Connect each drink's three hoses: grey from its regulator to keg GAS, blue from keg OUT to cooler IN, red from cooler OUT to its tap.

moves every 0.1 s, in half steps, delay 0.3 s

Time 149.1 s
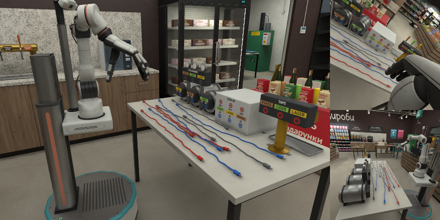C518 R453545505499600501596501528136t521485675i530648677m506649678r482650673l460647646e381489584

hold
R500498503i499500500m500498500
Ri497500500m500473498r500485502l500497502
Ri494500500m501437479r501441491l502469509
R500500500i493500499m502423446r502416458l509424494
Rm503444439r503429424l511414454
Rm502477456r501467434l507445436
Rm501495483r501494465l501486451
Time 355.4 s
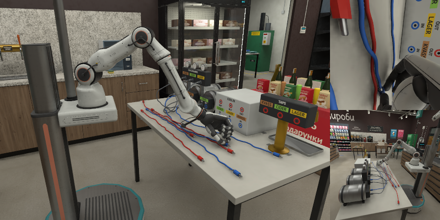C518 R580637517547562437571516568000t524551655i526581657m509562606r486557593l470555584e472502540

R521494521502490499500t501499499i500502500
R510480512502494499500t501492500i499509500
R501464504505498496500t501487501i499513499
R496454501511500491500t500490500i499509500
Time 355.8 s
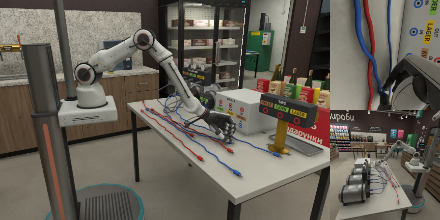C518 R585637522552562441566515574000t524552655i526582657m509562606r486557593l470555584e473504541

R491456502514500488500t499496499
R493462504514500488500i500499500
R494472502511500491500t500501500
R496486498506500495500
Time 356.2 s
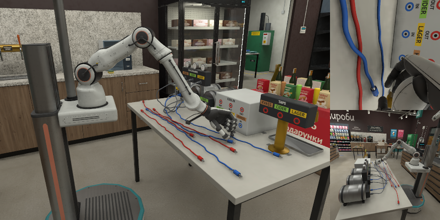C518 R587630524556562445565509576016t525540655i525593656m509562606r486557593l470555584e470499540

hold
hold
hold
R497518500498494501500t500498500i500501500
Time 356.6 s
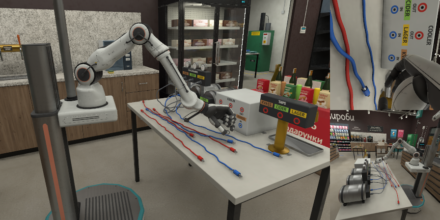C518 R586625525559563450565500576014t524541655i525592656m509562606r486557593l470555584e469497539

R496540498497488503500
R496554495496486501500
R496554495496488501500
R496544495
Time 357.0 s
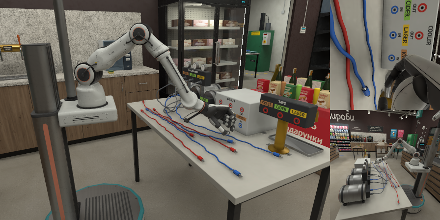C518 R586628525560563451563501578015t524540655i525593656m509562606r486557593l470555584e470500538

R496528498500498500500
R497512500
hold
hold
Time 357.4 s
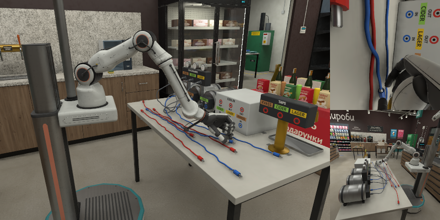C518 R586639524563562453557504582017t524539655i525593656m509562606r486557593l470555584e474507536

Rt500504500i500498501
Rt500506500i500496501
Ri500495500
Ri500495500
Ri501495500
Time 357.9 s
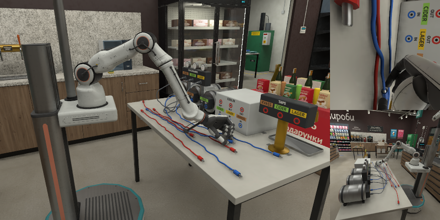C518 R586639524563562454557503582014t524541655i525592656m509562606r486557593l470555584e474507535

Rt500501500i500495500
Rt500502500i501495500
Rt500503500i501495500
Rt500504500i501495500
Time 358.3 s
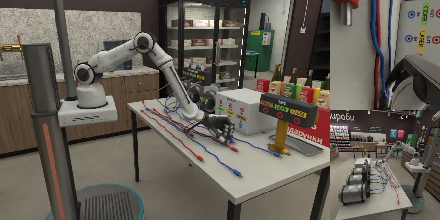C518 R586639524563562454557503582008t524545655i525588657m509562605r486557593l470555584e474507535

Rt500504500i500495500
Rt501504498i501495498m500500499
Rt502515492i503485491m500500496r500500497l501501497
Rt504525486i506475484m500499495r500500496l501501496
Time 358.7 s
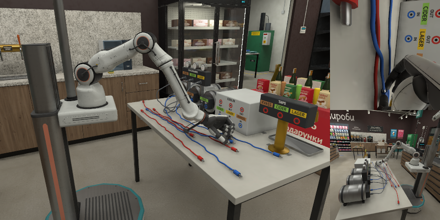C518 R586639524563562454557503582003t524548655i526584657m509562605r486557593l470555584e474507535

Rt504527484i506473482m500500495r500500496
R496502501t504528484i506472482m500500495r500500496l501501496
Rm500500495r500501496
Rm500500496r500501496l501501497
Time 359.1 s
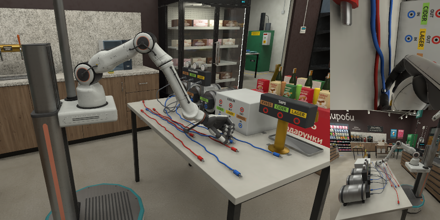C518 R586639524563562454557503582001t524550654i526582656m509561601r486557590l470556581e474507535

Rt504528484m500500496r500501496l500501497
Rm500500496r500501496l500501497
R496498501m500500496r500501496l500501497
R496476501500496500500
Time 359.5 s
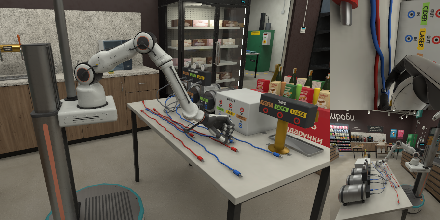C518 R586639524563562454557503582000t524550654i526582657m509561595r486558586l470557577e474507535

R494448502500490500500m500502498r500501497l500501498
R489420512500480500500t503526485i505474483m500502498r499502498l500501498
R480412525501472502500t504529483i506472481
R476414536503466500500m500501499r499502499
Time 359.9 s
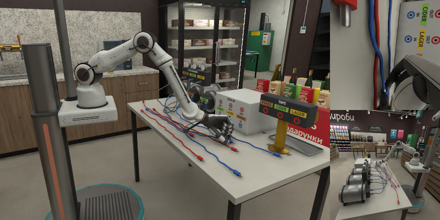C518 R586638524564562455556503583000t524550654i526582657m509562591r486559582l469558574e473506535

R474422543503462500500r500501499
R475430548501460502500
R478440548501462502500
R483454551503462500500
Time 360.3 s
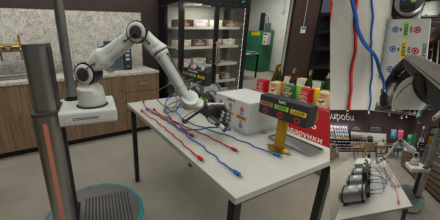C518 R582619531573562471535502593001t524550654i526582657m509564589r485561580l469560572e463491533

R486468554503460500500
R494488558501460502500
R500506561501460502500
R506524566503460500500
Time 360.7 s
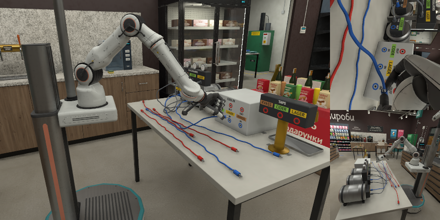C518 R579607543578562493508502600002t524550654i526582657m509564589r486561579l469560572e460488533

R512538569503462500500
R519546568502462499500
R524546564502464499500
R530534548503474500500
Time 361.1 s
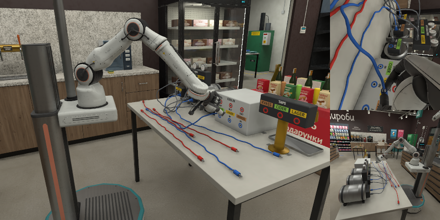C518 R579611558576563516478501598002t524550654i526582657m509564589r486561579l469560572e468498534

R533520529502486499500
R523508515
R507500505502500499500
Rt504527485i506473483
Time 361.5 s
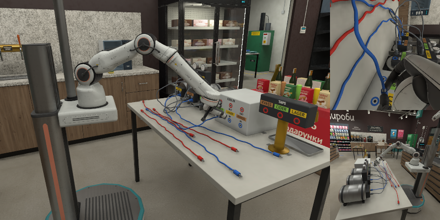C518 R585620571570563534457500590002t524550654i526582657m509564589r486561579l469560572e477514536

Rt503523488i505476486m500501498r500501498l500501499
Rt503519490i504480488m500501497r500501497l500501498
Rt502515492i503484491m500501497r499502497
R500510500500498500500t502513493i502486492m500500499r499501499
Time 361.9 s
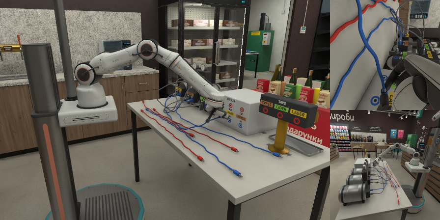C518 R587620572570562535456500590002t524550655i526582657m509564589r486561579l469560572e477515536

R506530500500494503500t502513494m500499501r500500501l501499501
R511540504498494504500
R518532508497494503500m500499502r500500501l501499502
R516518510t502515493i502485491
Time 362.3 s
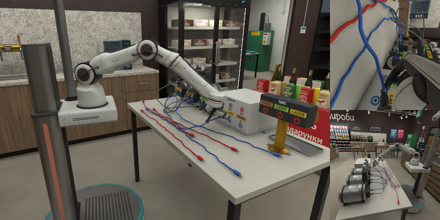C518 R588622572570562536455500589002t524550654i526582657m509565586r485562577l468561570e479520536

R508508506
Rt502513494i503486493
R497496500
R497496500500500500500
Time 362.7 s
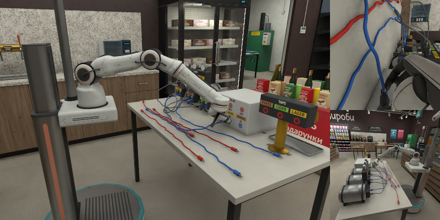C518 R591629574567564537451500587002t524550654i526582657m509564588r486562579l469560572e481528537

hold
hold
R501498504500502500500
R505498509500504500500
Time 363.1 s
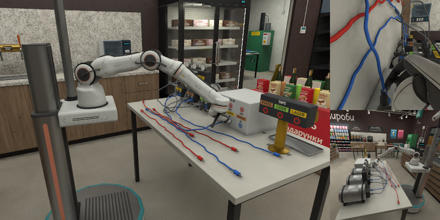C518 R591629574567564537452500587002t524550654i526582657m509564588r486562579l469560572e481528537

R506500510
R505500506
R505498503
R507496502t503516492i503484490m500500501
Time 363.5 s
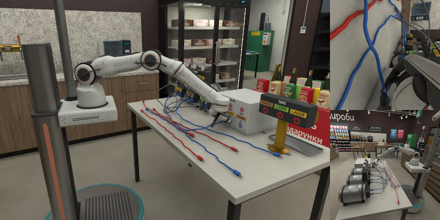C518 R593629575567564536453500588002t524550654i526582657m509564588r486562579l469560572e481528538

Rt502519491i503481489r500500501
Rt503522489i503478487
Rt503525488i502476485
Rt504527485i503473482
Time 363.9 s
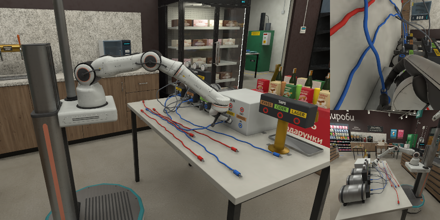C518 R593629575567564536453500588001t525550654i529581657m509564589r486562579l469560572e481529538

Rt504529484i505472481
hold
hold
hold
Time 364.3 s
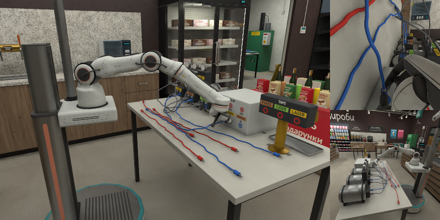C518 R593629575567565536453500588002t525550654i526582657m509564589r486562580l469559572e481529538

hold
R505498503
R508500506
R515500508
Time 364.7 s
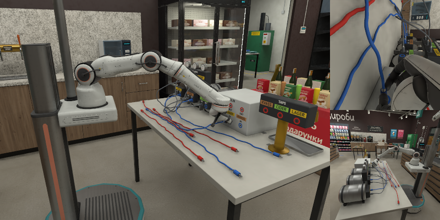C518 R593629575567565536453500588002t526549654i526581656m509564589r486562580l469559572e481529538

R522498513
R526498515
R523496512
hold
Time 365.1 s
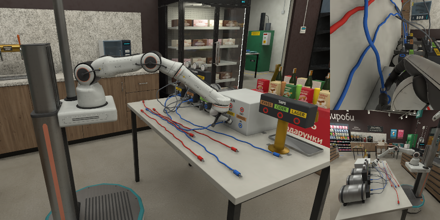C518 R594630576567565536453500588002t528549654i526581656m509564589r486562580l469559572e482532538

R505496503t501522488i504480488
Rt499500500i500502501m500500503r500499502l500499502
R497498500t499492503i498509504m500501504l500500503
Rt498487503i497514504m500499508r500495505l500499504
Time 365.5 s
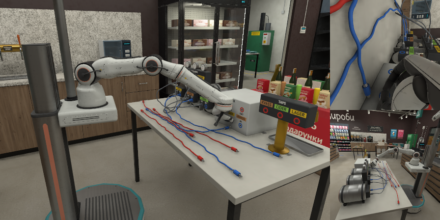C518 R598629578567564536453500588000t527558651i528573652m509564589r486562580l469559572e483535539

Rt499488503i498512503r500497505l500500505
Rt499494501m499501505r500499504l502497508
Rm499498505r500500503l501498507
Rm500498506r500500503l501499506
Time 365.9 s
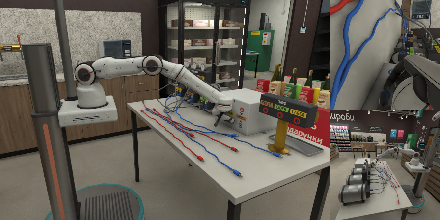C518 R598629577568564536453500588004t525548654i526584655m510563595r486558584l468559576e483535539

R496498498i500501500m500498506r500500503l501499507
R482500494500502500500r500500503l501499506
R470502489499506498500t500503500i500498500m500501502r500499505l501499503
R463504484500506497500t500505500i500495500l500500498
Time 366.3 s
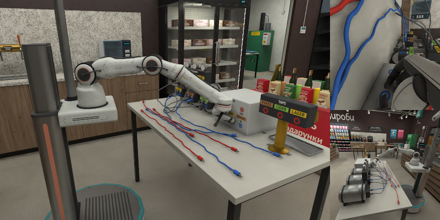C518 R597629577568564536453500588008t525545654i525588656m509561603r486558589l470556585e482534539

R463506484502504499500l500500497
R477506491500502500500i500495500
Rt499502500i500495500
R498498501i501495500
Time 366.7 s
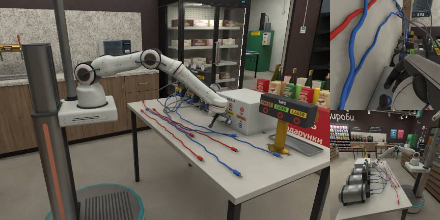C518 R590631574570563534456500590003t525549654i525585656m509562605r486557594l470555586e480525537

Rt500503500i501495500
R497496500t500503500i500495500
R498494501t500504500i500495500
R500492500t500504500i500495500
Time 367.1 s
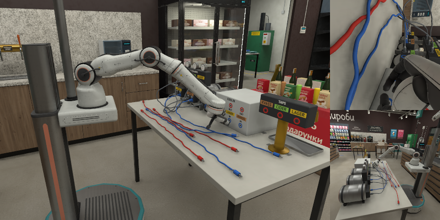C518 R590631574570563533457500590000t524551654i526580657m509562605r486557594l470555585e480524537

Rt500504500
R504496502t500504500i500498500
R508496506t500504500
R512496508t501502499i501497498m500500498r500501498l500501497
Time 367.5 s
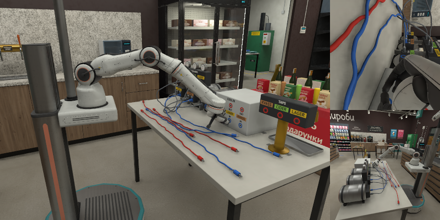C518 R590630574570563533457500590000t524556655i526575657m509562605r486557594l470555585e480524537

R511498506m500500496r500500496l501500496
R512498505m500500495r500500496l501501496
R512498505t500502499m500500495r500500496l501501496
R512496505t500502499m500500496r500501497l500501497
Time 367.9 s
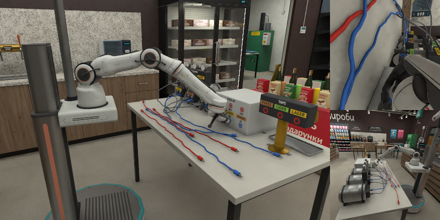C518 R592630575570563534457500590000t525557655i527574657m509562603r486557592l470556583e481526538

R510496505r500501497
R504498505r499501498l500500499
R500498506
R497498505m500500499
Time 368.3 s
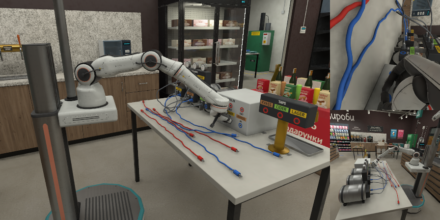C518 R595630576570563533457500590000t525557654i527574657m509562598r486557588l470557579e482529539

R494498502t500501499r500501499
R489498496
R485498492i500498499
R481498490
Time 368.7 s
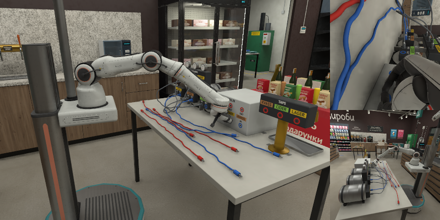C518 R595630577570563533457500590000t525557654i527574657m509562597r486558586l469557578e482529539

R481498490
R486498493
hold
hold
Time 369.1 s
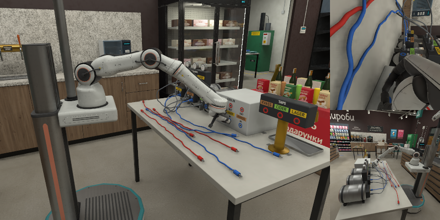C518 R592630575570563533457500590000t524556654i527574657m509562597r486559586l469557578e481525538

hold
R487490490500508500500
R475484480500516500500t500500499i500501499m500500502r500500502l501500501
R483484467502524499500t500497500i500505500m500500503r500500503l501499503
R500492463500532500500t500496500i499507500m499501505l501498504
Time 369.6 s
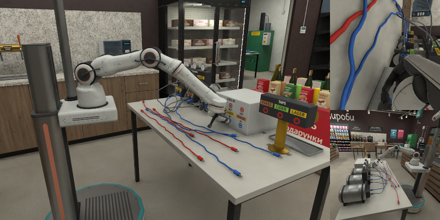C518 R591630575570563533457500590000t524556654i527574657m509562597r486559586l469557578e480523538

R512496458500536500500m499502505r500500503l500498504
R513496457500534500500m500500503r500500503l500500503
R512496456500536500500m500500503r500500503
R513496457500536500500l500501501
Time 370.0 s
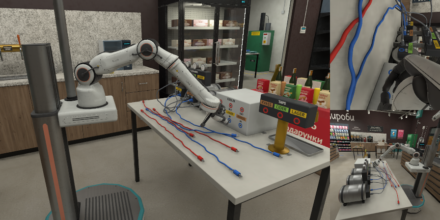C518 R590628567576563518477500597000t524553654i526580657m509563601r486558589l470555582e476513537

R514496459499536498500m500499502r500499502
R514496459499536498500
R514496459498536501500
R514496461498534501500
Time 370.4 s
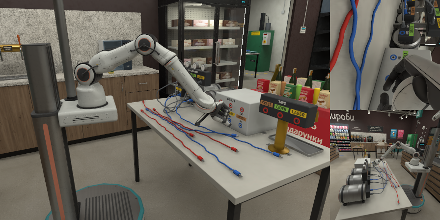C518 R593627556578563498503499600000t524552654i526582657m509563604r486558592l469556584e474508537

R512498471499528498500
R505504485499518498500
R502504493499510498500
hold
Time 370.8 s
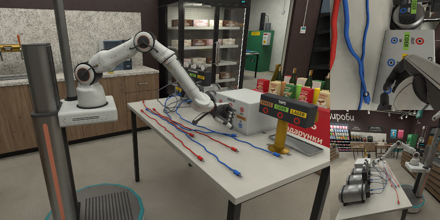C518 R596627547574564480526500597000t524552654i526582657m509562605r486557593l469556584e474506538

hold
hold
R502508499493498501500
R503518497485498505500
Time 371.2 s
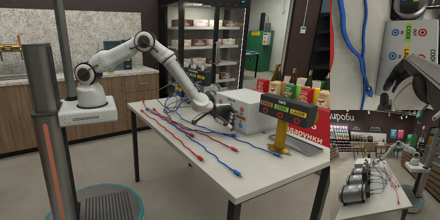C518 R597628544573563473535500594000t524552654i526582657m509562605r486557593l469556584e474506539

R503528497482498507500
R504530499481498506500
R502530499488500505500
R498520501496500501500
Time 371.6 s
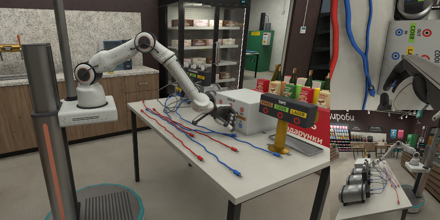C518 R598631544572563469534507594000t524552654i526582657m509562605r486557593l469556584e475508541

R498510513500492500500
R498502525500486500500
R499498533500484500500
R497498534500482500500t501505498i501495497m500500498r500500498l501500498
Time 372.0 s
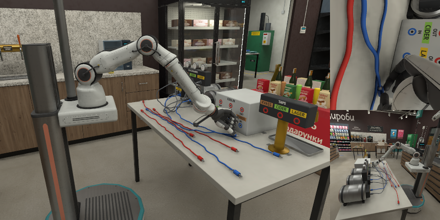C518 R598637544570562466532515594000t524552654i526582657m509562605r486557593l469556584e477512542

R495498534500480500500t501510496i501491495m500499495r500500496l501501496
R492498533502482499500t502512495i502489494r500500496
R490500535502482499500m500500495r500500496l501501496
R487500535500480500500m500500495r500500496l501501497
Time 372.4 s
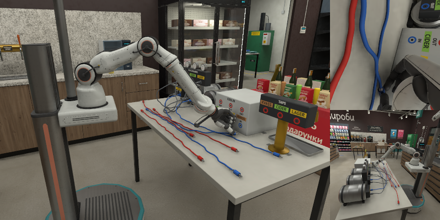C518 R598637551574562475520516597000t524551654i526582657m509562604r486557592l470556583e477513542

R485500534500480500500t502511495i502490495r500500496l501501497
R483500533501482502500t502510495m500500496r500501496l500501497
R479500531501482502500i502491496m500500496r500501496l500501497
R478500530500482500500t502509496m500500496r499501496l500501497
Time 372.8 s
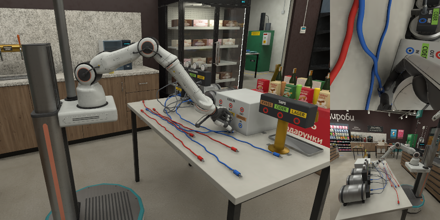C518 R597637559577562486506516599000t524552655i526581656m509561597r486557587l470557578e477513543

R478500530500484500500m500501496r499501496l500501497
R481498527501486502500t502507497i501494497m500501498r500501498
R486484515503490500500t500502499i500498499m500500501r500500501l500500501
R494466502506496500500t500499500i500501500m500499503r501499502
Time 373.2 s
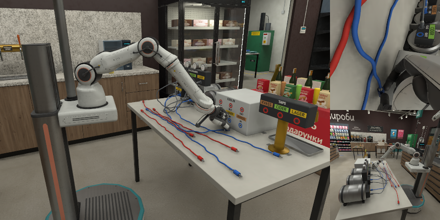C518 R593637566578562496492516598000t524552655i526581657m509561592r486558582l470559574e477513544

R496452495513500502500i500502500m500499502
R493452495518500503500t500494500i499507500m500500505r500499503l501498503
R492464497518500503500t500489500i498511500m500500508r500498504l501498504
R495474497514500501500t501491500m500500509r499500508l500499503
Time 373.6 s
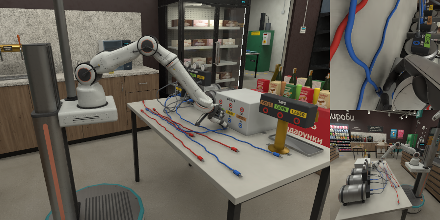C518 R591632569578562503487512598000t524552654i526581656m509561593r487558583l469559575e476509542

R496486498508500501500i499505500m499501507r499500506l500499502
Rm499501504r499501505l500499502
R500498500m500501503r500500503l500500502
Rr500500503l500500502
